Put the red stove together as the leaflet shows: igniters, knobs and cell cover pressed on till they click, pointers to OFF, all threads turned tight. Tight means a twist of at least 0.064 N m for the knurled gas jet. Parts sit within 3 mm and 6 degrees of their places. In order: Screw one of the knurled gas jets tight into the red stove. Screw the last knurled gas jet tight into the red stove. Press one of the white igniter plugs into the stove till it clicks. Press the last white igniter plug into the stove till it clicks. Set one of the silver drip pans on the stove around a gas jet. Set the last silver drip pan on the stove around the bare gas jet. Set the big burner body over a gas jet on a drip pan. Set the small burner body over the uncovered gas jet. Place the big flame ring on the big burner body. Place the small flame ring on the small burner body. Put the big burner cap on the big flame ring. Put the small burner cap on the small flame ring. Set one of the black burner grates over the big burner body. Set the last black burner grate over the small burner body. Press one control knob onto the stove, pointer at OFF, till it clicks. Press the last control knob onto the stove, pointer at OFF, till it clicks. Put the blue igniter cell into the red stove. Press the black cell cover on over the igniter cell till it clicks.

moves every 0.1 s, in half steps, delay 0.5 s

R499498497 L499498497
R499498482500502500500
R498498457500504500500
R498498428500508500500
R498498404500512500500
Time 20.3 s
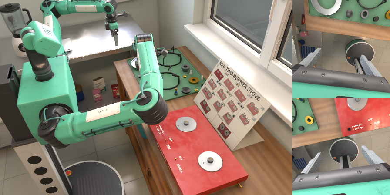C540 R492685499500600501528501404110e497643406 L444688611500600499528499404110e351637625

R499498392500514500500e477512397
R497498391500514500500e470512398
R497498391500514500500e464518400 L496498498
R498498394500512500500e460522400
R499498392499512502500e456526405
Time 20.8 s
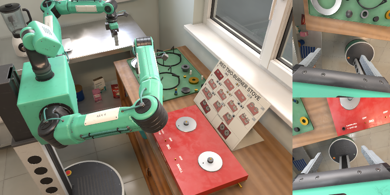C540 R492685488500600501523501403110e496644398 L444688611500600499528499404110e351636625

R498498389499514502500e448528406
R499500392500514500500e443530412
R498500398500512500500e443530423
R497498415497510501500
R497498439497508501500
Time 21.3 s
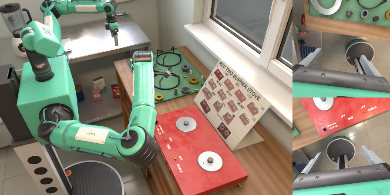C540 R492685458501600501510501401110e487648369 L443688611500600499528499404110e351637625

R498498466
R500498487500502500500
hold
hold
hold
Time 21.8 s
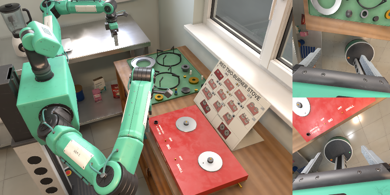C540 R492685432500600501499501400110e471656346 L443687611500600499528499404110e351637625

hold
hold
R496498498
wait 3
R498496499 L498494499
R498486499e502486501 L498486499e503484499
R498472499e502470501 L498472499e503470499
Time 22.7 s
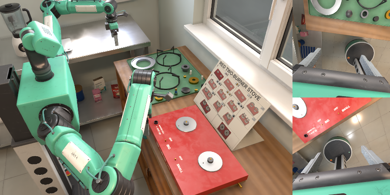C540 R492685429500600501497501400110e469658343 L444688611500600499528499404110e351637625

R496462498e502460501 L496460498e503460499
R496454498e501458503 L496452498e503456499
R498446499e503456503 L498446499e503452497
R498452499e503458503 L498452499e503454497
R498458499e502460501 L499458497e504458500
R498460499e502460501 L499460497e504458500
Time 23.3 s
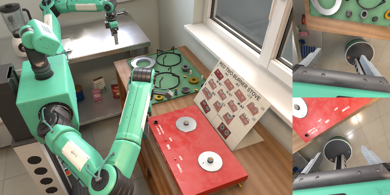C540 R492681429500600501497501400110e468655343 L444684611500600499528499404110e351633625

R498462499e502462501 L498462499e503458499
R498462499e502462501 L498460499e503460499
R497462497e502464501 L496462498e502462501
R499458497e502460501 L496458498e502458501
R498456499e502458501 L498456499e503454499
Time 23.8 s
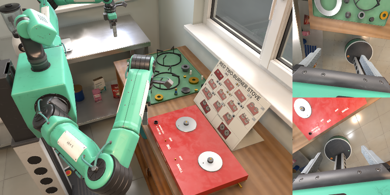C540 R492669429500600501497501400110e469643343 L444672611500600499528499404110e351622625

R498460499e502458501 L498458499e504456500
R496458498e502458501 L498458499e504456500
R496456498e502458501 L498456499e503456499
R498462499e502460501 L496462498e503458499
R498472499e502464501 L496470498e504464502
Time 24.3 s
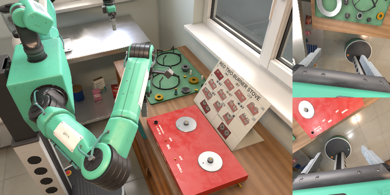C540 R492658429500600501497501400110e469632343 L444661611500600499528499404110e351611625

R498482499e500476500 L498482499e503476503
hold
hold
hold
hold
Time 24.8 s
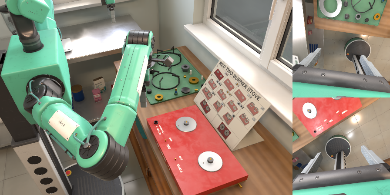C540 R492647429500600501497501400110e468621343 L444650611500600499528499404110e351599625

hold
R496498498 B500501498
B502503491
B504506480
B506510468
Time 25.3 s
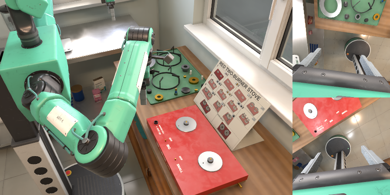C540 R492645429500600501497501400110e468618342 L444648611500600499528499404110e351597625

B508514458
B510517449
B511519442
B513521434
B514522429
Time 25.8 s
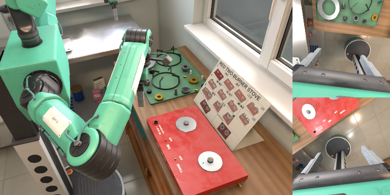C540 R491645425500600501493501400110e465618341 L450648609500600499524499403110e356597627

B515523426
B515524423
B515524423
B515524425
B514523429
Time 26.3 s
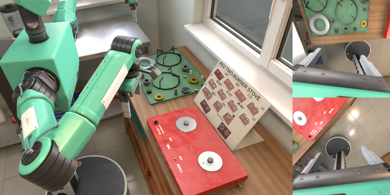C540 R482645412500600501471501404110e440618335 L482648600500600499502499400110e392597637

B513521434
B512519440
B510517447
B508514456
B506510466
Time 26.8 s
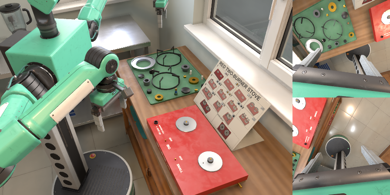C540 R465645397501600501445501417110e403618335 L520648577500600499473499404110e444597638

B504507477
B502504489
hold
hold
hold
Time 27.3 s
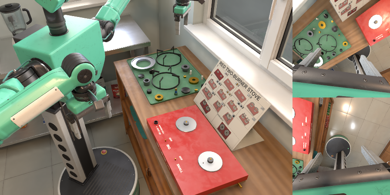C540 R452645389501600501429501429110e376618343 L542648555499600499454499411110e482597630

hold
hold
hold
hold
hold
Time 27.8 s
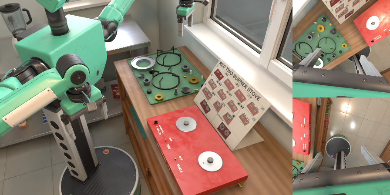C540 R449645389501600501427501432110e371618345 L544648551500600499451499413110e490597627

hold
L500500504500498500500
L504504511498492499500
L509510519498488499500e493502506
L514514528499484497500e491500505
L515518535499480497500e489506510
L517522541498476499500e487510514
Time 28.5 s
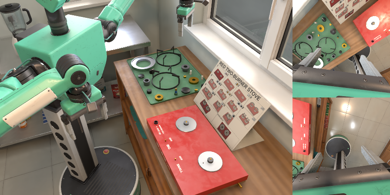C540 R449645388501600501427501432110e371618345 L545648551500600499451499413110e490597627

L520528547496472498500e484512515
L521534551497470497500e484516517
L521540556499466497500e483518519
L520546562498464499500e483522519
L519552564496464498500e483526519
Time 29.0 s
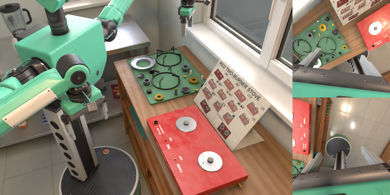C540 R449645388501600501427501432110e371618345 L548651557501600498463499407110e487599629

L516558562498464499500e485530519
L513566563497462501500e487534518
L509570561497462501500e490538517
L506572558499464502500e493540516
L504576554499466502500e493540515
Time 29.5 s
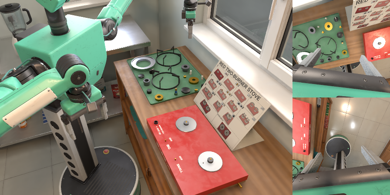C540 R449645388501600501427501432110e371618345 L554662571503600496492496400110e482604635

L502580549501468503500e497540512
L500578544502470501500e498538510
L496578538502472501500e498540510
L491574533501472503500e501540507
L491570529501476503500e502534505
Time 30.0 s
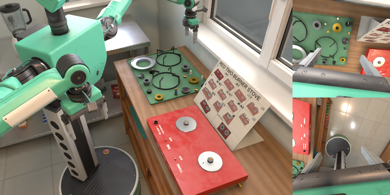C540 R449645389501600501427501432110e371617345 L559681589503600494528494404110e477613640

L491566524504480502500e505532502
L491560520504482502500e509528500
L491554516503484503500e509526500
L490548513502486501500e506524501
L491540511502488501500e504518500
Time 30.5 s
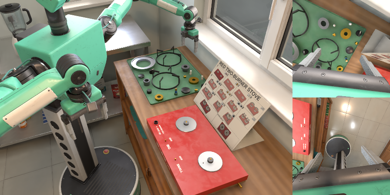C540 R449645389501600501427501432110e371618345 L559703600502600496554495416110e476623643

L491532509502490501500e504514500
L493524506502494501500e508512497
L497514503502496501500e508506497
L495508502e505506498
hold
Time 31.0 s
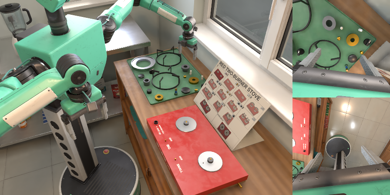C540 R449645389501600501427501432110e371617345 L557720606501600498568498426110e477631644

hold
hold
hold
hold
L496496498
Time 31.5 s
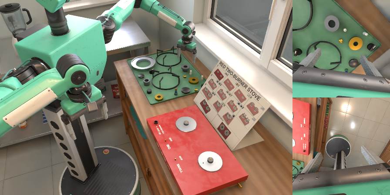C540 R449645389501600501427501432110e371618345 L556727607499600500572500430110e478633643

hold
L496496500
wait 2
L498514499501500498460
L498534499501500498460
L500558500500500500460
L499574502500500500460
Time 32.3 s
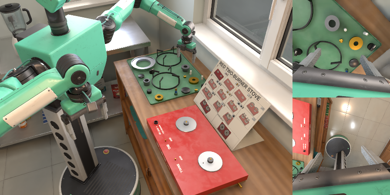C540 R449645389501600501427501432110e371618345 L555727607499600500572500430110e478633643

L499576502501500498464
L499568502
L497550501
L498532499
L496514498
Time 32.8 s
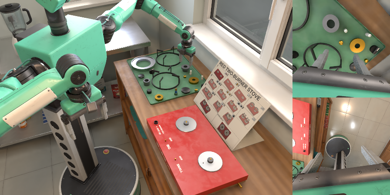C540 R449645389501600501427501432110e371618345 L556737607500600500572500430060e481634642

hold
L497498501
hold
hold
hold
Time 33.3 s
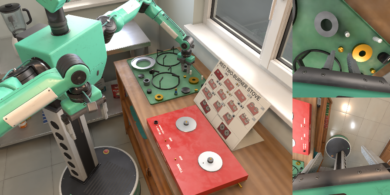C540 R449645389501600501427501432110e371618345 L556752608500600500572500430034e488639639

L498510499500498500500
L496522498499498502500
L496530498
L498532499
L498528499
L497522501
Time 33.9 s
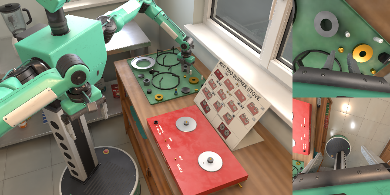C540 R449645389501600501427501432110e371618345 L556752608501600500572500430034e488639639

L497512501
hold
hold
L498496499500500500466
hold
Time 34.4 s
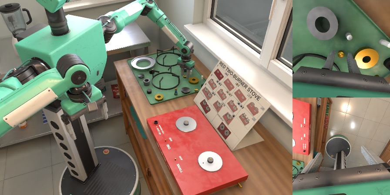C540 R449645389501600501427501432110e371618345 L555761608499600500572500431034e492643637

hold
hold
L498496499
L498482499
L497468501
L496462500
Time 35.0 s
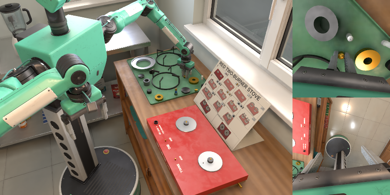C540 R449645389501600501427501432110e371618345 L555762608499600500572500431018e492643636

L496466498
L498480499
hold
hold
hold
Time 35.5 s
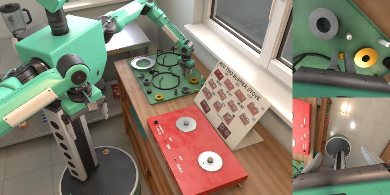C540 R449645389501600501427501432110e371618345 L555758608500600500572500431017e491642637

L495474496
L495448487
L491434461500498500500
L490436431500494500500
L489452409501492498500
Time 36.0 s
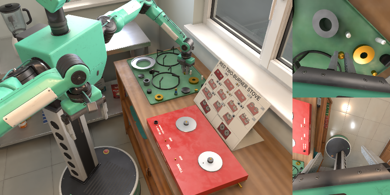C540 R449645389501600501427501432110e371618345 L555754608499600500572500431017e489640638

L489474398500492500500
L487484393500492500500
L486484395498492499500
L485484392498492499500
L485484394500492500500e551528466
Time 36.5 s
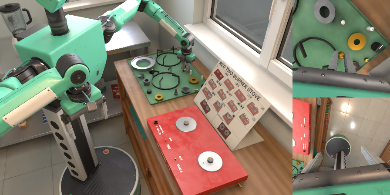C540 R449645389501600501427501432110e371618345 L554741597500600500574500433017e486637640

L487484393500492500500e553526461
L487484393500492500500e556526455
L485486394500492500500
L486484395500492500500
L486484395498492499500
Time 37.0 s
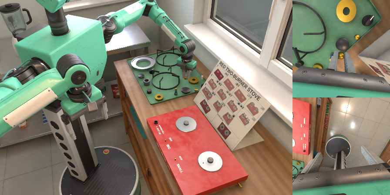C540 R449645389501600501427501432110e371618345 L551737567500600500579500439017e495643635

L486484395498492499500
L486484395500492500500
L486484395500492500500e555522418
L487484393498492499500e553516412
L488484396500492500500
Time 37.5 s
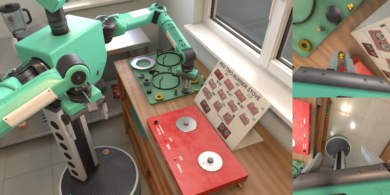C540 R449645388501600501427501432110e371618345 L548733538500600500584500446017e510651622

L486484395500492500500
L487486398499492497500
L489500405499492497500
L489516418498492499500
L493530453e510516450
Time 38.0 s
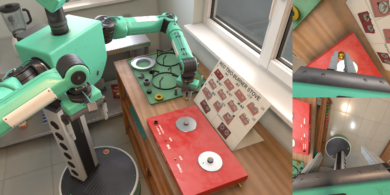C540 R449645388501600501427501432110e371617345 L544729508500600500588500453017e524658601

L496536485
L499522502
hold
hold
hold
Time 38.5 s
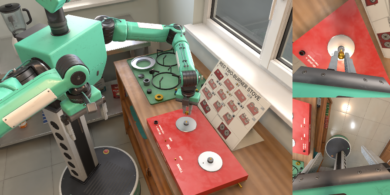C540 R449645388501600501427501432110e371618345 L541730482500600500591500459017e533664577

hold
hold
L499500502
L500500504
hold
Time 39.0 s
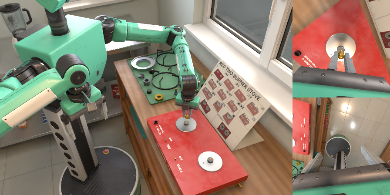C540 R449645388501600501427501432110e371618345 L541734482501600500591499459017e533666574

L499498502
L497498501502500501500
hold
L498504499500500500500
L496516498
L496524498
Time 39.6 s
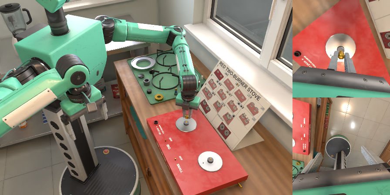C540 R449645388501600501427501432110e371618345 L542734482501600500591499459017e533666575

L496524498
L497518501
L499514502
L499510502
hold
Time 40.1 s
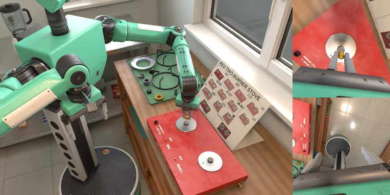C540 R449645388501600501427501432110e371618345 L541736482500600500591500459017e533667574

hold
hold
L499502502500546500500
L499502502500590500500e505488494
L499502502500606500500
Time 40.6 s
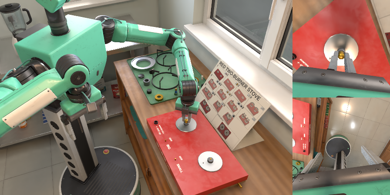C540 R449645388501600501427501432110e371618345 L541741481500600500591500459017e533669573

L499502502500608500500e507480494
L499502502500610500500
L497502501502610501500
L497502501502610501500
L497502501500610500500e506484492
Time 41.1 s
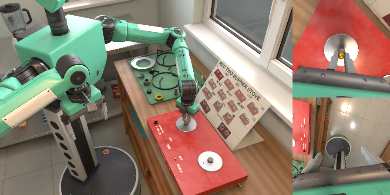C540 R449645388501600501427501432110e371618345 L541741481500600500566500425017e533668573

L497502501500608500500
L497502501502608501500
L497502501502610501500e505488489
L497502503500610500500
L497502503500608500500
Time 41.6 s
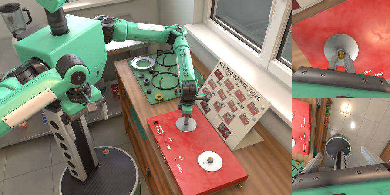C540 R449645388501600501427501432110e371617345 L541741481500600500469500405017e534663572

L497502503500608500500e504486491
L497502503500608500500
L497502503503608499500
L498502504503610499500e504488491
L498502504500610500500
